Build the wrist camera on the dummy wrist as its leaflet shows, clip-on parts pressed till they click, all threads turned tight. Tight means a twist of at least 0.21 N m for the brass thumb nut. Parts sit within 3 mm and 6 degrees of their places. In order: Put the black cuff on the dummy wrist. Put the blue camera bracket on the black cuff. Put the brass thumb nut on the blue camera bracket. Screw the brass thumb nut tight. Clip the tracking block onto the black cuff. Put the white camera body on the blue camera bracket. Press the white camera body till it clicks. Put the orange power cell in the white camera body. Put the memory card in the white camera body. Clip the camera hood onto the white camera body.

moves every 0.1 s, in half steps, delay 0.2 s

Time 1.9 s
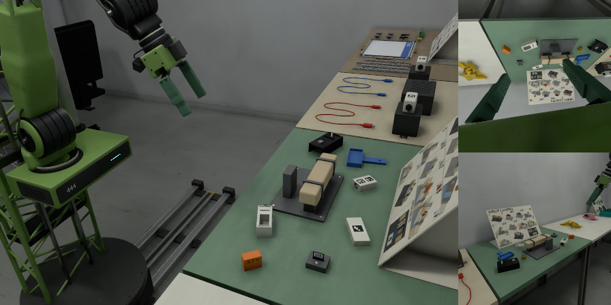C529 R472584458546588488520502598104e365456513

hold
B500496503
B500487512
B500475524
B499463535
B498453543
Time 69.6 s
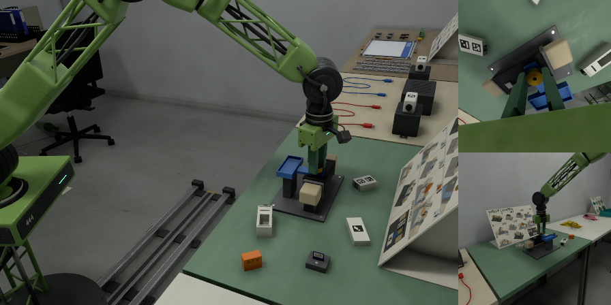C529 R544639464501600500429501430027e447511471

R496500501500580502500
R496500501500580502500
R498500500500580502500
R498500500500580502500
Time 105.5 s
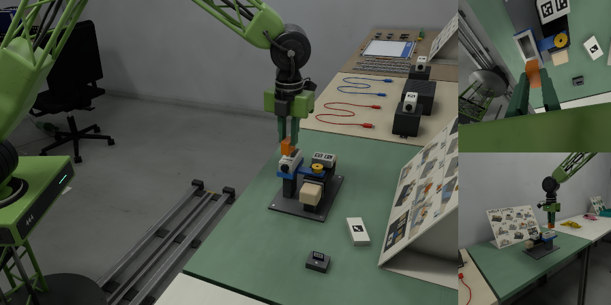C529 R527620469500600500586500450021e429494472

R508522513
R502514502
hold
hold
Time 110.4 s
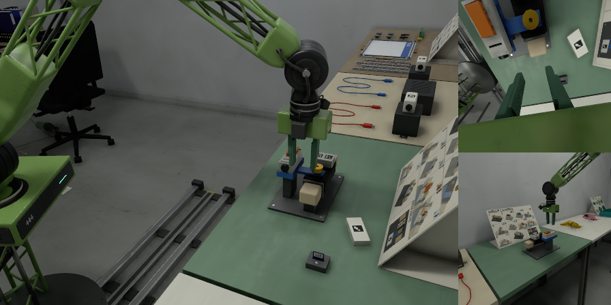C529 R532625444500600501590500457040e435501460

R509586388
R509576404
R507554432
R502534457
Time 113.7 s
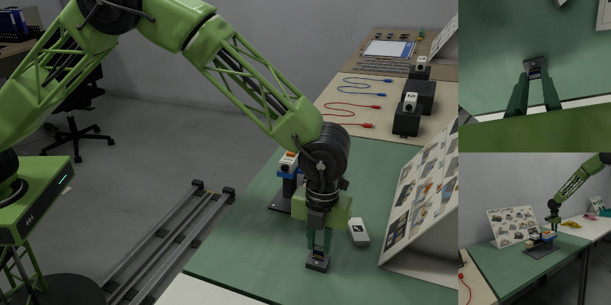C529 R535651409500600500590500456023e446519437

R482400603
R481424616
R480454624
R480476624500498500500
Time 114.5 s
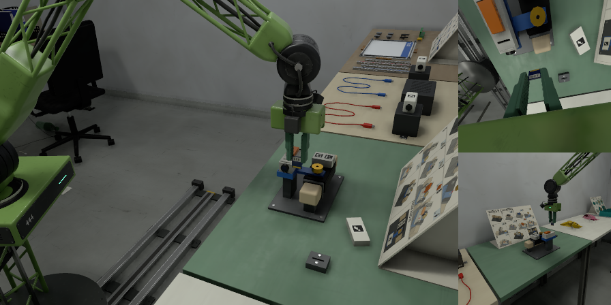C529 R528621452501600499590499456023e431496465

R495514537
R496516517
R498512502
hold
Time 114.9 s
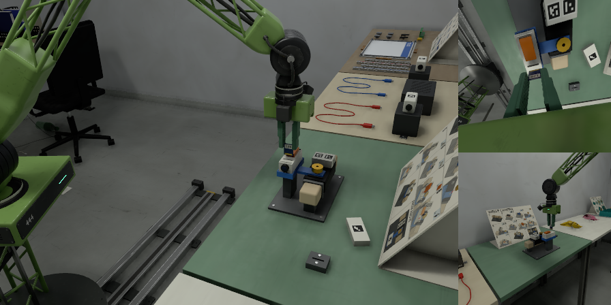C529 R526623467500600500590499457023e430495473

hold
R500500500500500502500
R500504500503500508500
R500508502508502515500
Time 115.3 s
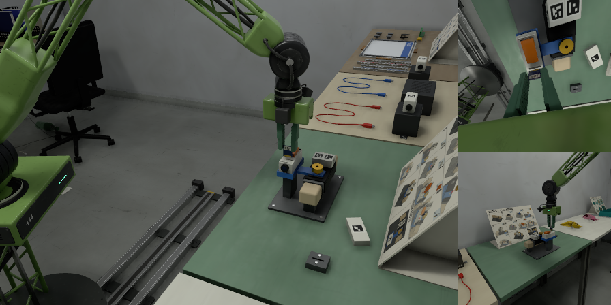C529 R525624468500600500590500457023e430495473

R502510500508502515500
R500508500505500509500
R500506500
R504506499
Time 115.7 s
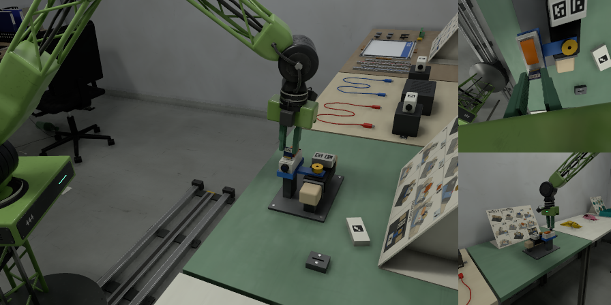C529 R525626468492600504589509456023e434499471

R504504499497500496500
R502502500495500491500
R500502500492500487500
R500504500494500487500
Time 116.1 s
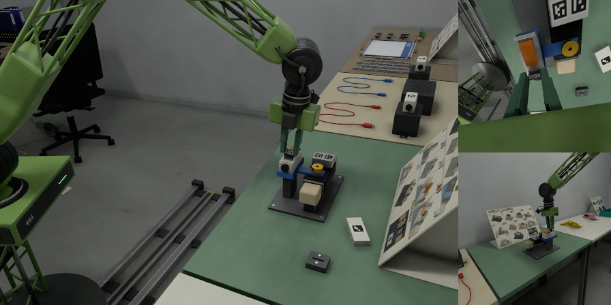C529 R526627468491600505589510456023e435500471

R498506500497500490500
R500508498
R500510500
R500512500
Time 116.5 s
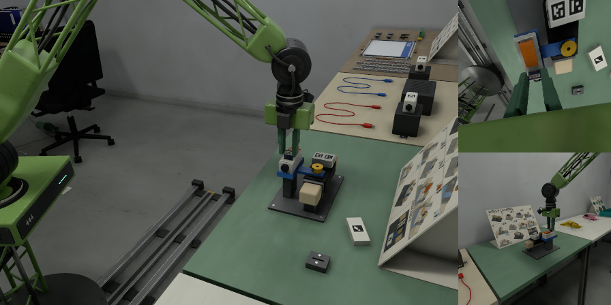C529 R526628468500600500590500456023e432497473

R500510500
R500510500
R500512500
R500510500
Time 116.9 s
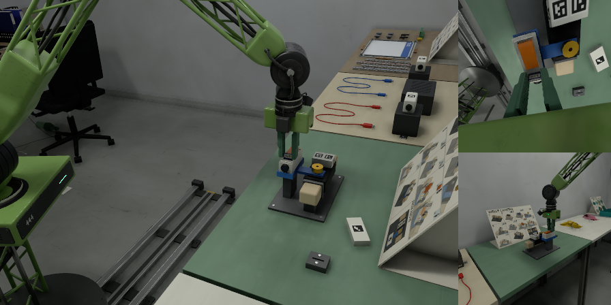C529 R526630468500600500590500456023e433498473

hold
hold
R500500500
hold
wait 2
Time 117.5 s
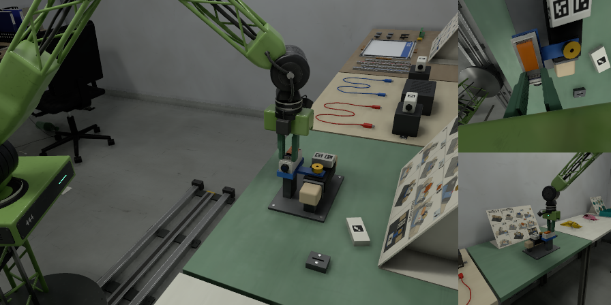C529 R526631468500600500590500456023e434498472

R500500500500500500511
hold
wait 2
R500498500
R500488500
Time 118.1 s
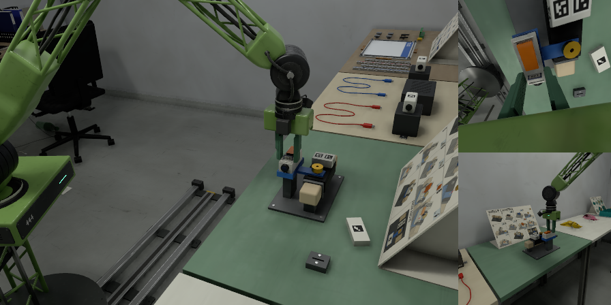C529 R526631468500600500590500456034e434498473

R502474498
R507458493500498500500
R520454481500494500520
R535470463500488500500
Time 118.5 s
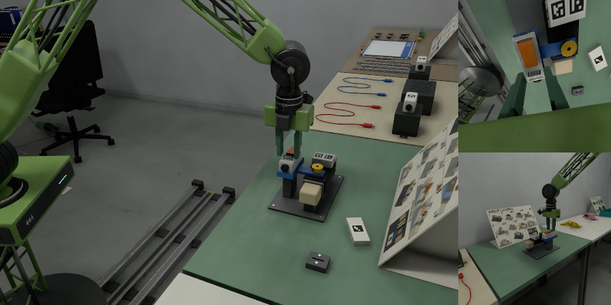C529 R526627467500600500590500456034e433497472

R551490447500482500500
R568508434500478500500
R576526423500474500500
R580550419500472500500
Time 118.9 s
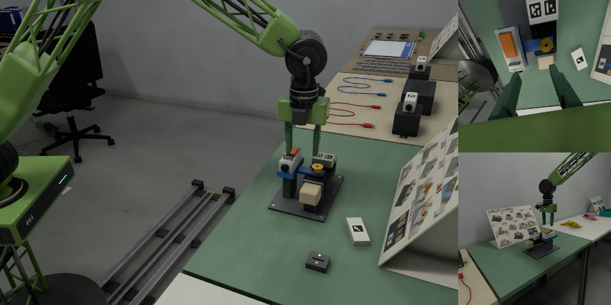C529 R535622458500600500594500466054e434499468

R578566421500474500500
R577580425498476498500
R568586432498478498500
R550578449500482498500
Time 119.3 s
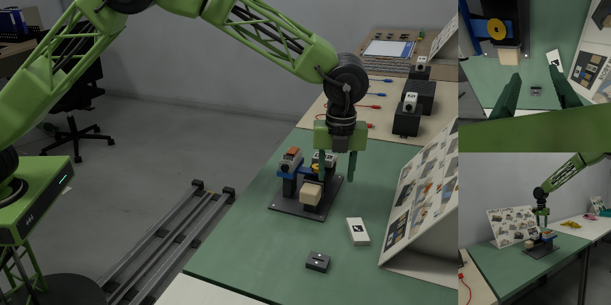C529 R552633441499600501599501485054e449515458

R534562465500488498500
R518540483
R507522495
hold
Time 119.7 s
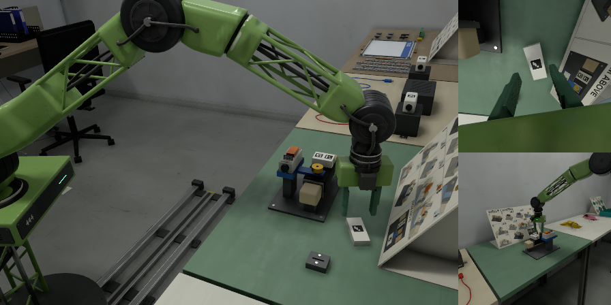C529 R562648431500600500600500497054e460532451

R500502500500500500500
hold
hold
R500506502
R500512502
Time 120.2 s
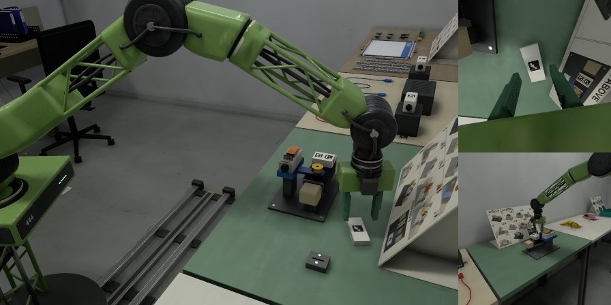C529 R563650430500600500600500497054e462534450

R500528500
R500540500
R500544502
R500538502
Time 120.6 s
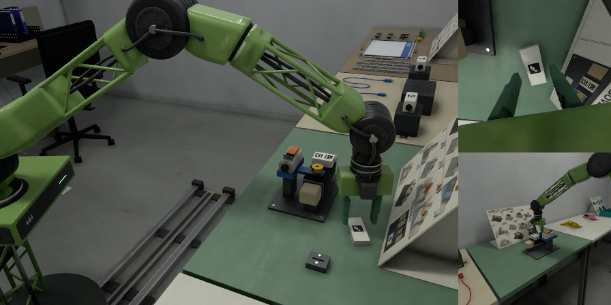C529 R562654430500600500600500497054e462536450

R500528500
R500518500
hold
hold
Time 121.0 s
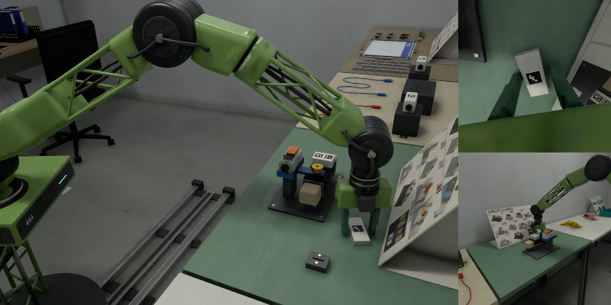C529 R563662431500600500600500497054e465540450

R500500500500500500460
R500500500500500500460
R500500500500500500460
R500500500500500500462
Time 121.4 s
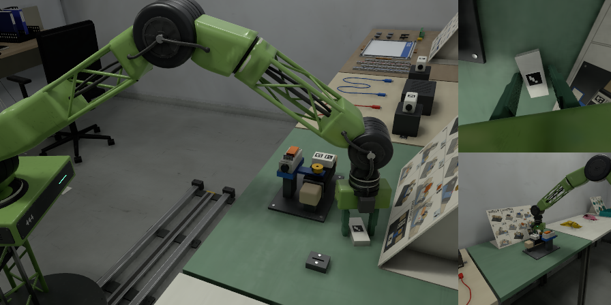C529 R563662431500600500600500497044e465540450

hold
hold
hold
hold
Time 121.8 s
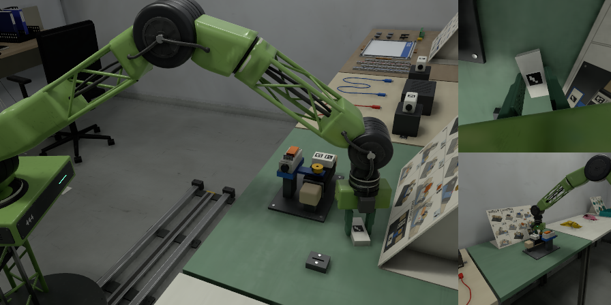C529 R563662431500600500600500497035e465540450

R500490500
R498474500
R493448507500502500500
R486426518500504500500
R471404536500510500500
R457392552500516500500
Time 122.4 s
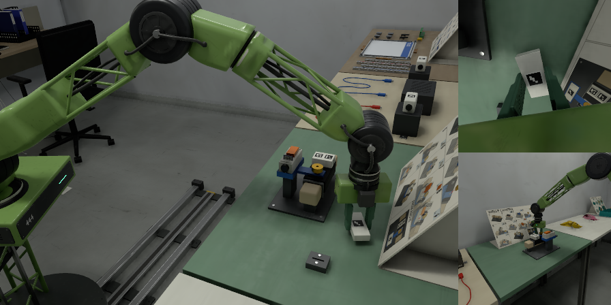C529 R562657431500600500600500496035e463536451

R441390571500520500500
R433404584500524502500
R427426590500526502500
R427450588500526502500
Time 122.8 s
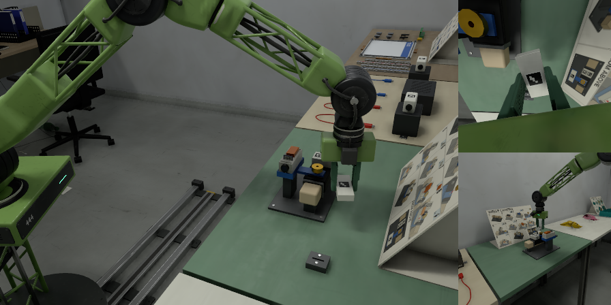C529 R553634442501600500599499485035e451518458

R429476584500526502500
R434492579502524502500
R448502563502518502500
R464506545500514502500
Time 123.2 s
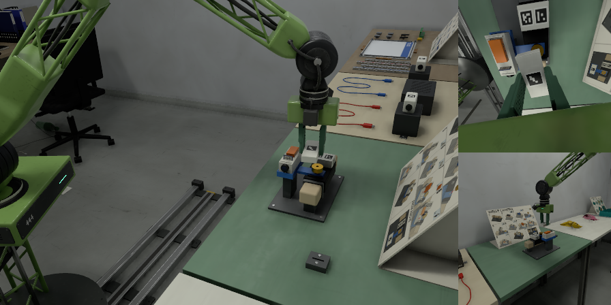C529 R537622462501600499594499466035e437501470

R479514525
R491516511500502500500
R498512502
hold
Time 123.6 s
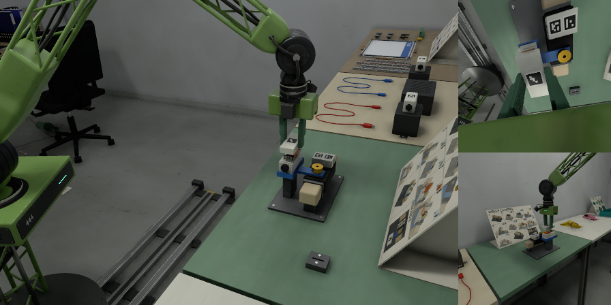C529 R528624472500600500590500456035e432497475

hold
hold
R500504500
R500506500
R500508500
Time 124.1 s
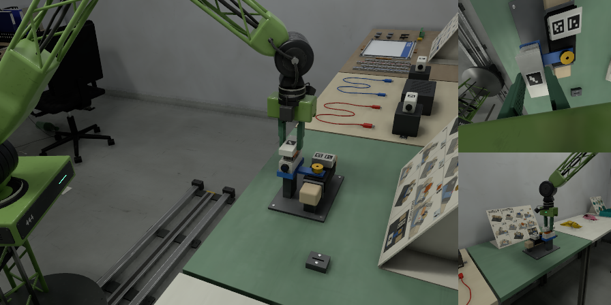C529 R528625473500600500590500456035e433497475

R500510500
R500512500
R500512500
R500510500
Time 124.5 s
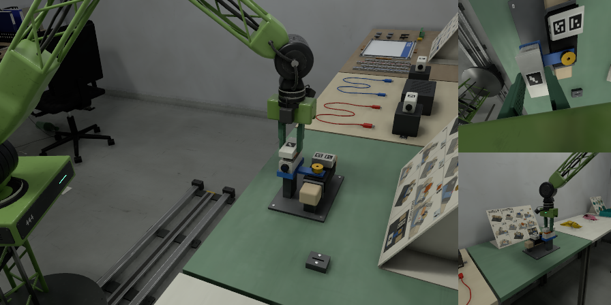C529 R528627473500600500590500456035e433498475

R500510500
R500512500
R500512500
R500512500
